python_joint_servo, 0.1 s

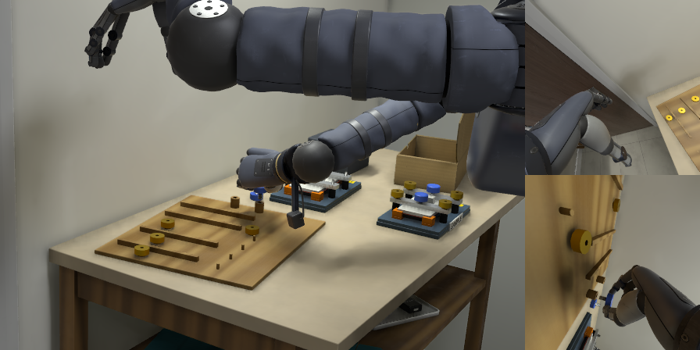R joints 38 54 -74 99 -15 -78 38, 544 -417 59, 18 -85 -50, 98 19 3, 12, tips 14 28 124, 15 65 125, 7 45 63, -10 42 56, -22 42 51. L joints 86 13 -67 86 49 -97 62, 611 -3 357, 0 0 -100, -100 0 0, 96, tips 15 12 123, 21 -106 124, 4 -106 125, -13 -107 122, -28 -104 102. Torso joints 751. Base. Camera 72 1142 578, 28 -92 -29, -95 -30 6
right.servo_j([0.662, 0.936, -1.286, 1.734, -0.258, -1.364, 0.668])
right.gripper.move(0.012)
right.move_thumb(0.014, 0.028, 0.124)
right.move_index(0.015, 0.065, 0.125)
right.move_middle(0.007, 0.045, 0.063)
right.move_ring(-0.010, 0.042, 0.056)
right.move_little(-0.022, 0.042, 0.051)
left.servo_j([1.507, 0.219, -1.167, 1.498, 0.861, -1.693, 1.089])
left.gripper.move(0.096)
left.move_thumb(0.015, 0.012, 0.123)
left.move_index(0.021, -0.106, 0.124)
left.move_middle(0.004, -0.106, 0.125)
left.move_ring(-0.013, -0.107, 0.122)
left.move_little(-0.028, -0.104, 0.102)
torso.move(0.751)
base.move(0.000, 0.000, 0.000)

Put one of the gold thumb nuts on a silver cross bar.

right.servo_j([0.656, 0.937, -1.283, 1.733, -0.263, -1.356, 0.683])
right.gripper.move(0.000)
right.move_thumb(0.015, 0.038, 0.121)
right.move_index(0.016, 0.054, 0.123)
right.move_middle(0.007, 0.044, 0.063)
right.move_ring(-0.011, 0.042, 0.057)
